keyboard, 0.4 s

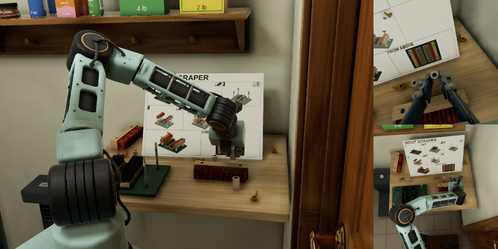R 122 527 1151, 17 70 70, 97 1 -24, 19. Base. Camera 1414, -2 35 94, 100 5 0

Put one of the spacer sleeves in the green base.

> a95 r42 q12 x10
